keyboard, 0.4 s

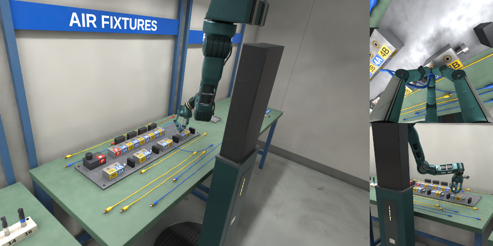R 48 648 1333, -14 99 -10, 95 10 -28, 6, tips 0 -11 150, 9 5 150, -10 6 151. Base. Camera 730, 5 41 91, 99 -12 0

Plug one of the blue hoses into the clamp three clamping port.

> d1 f4 s1 z28
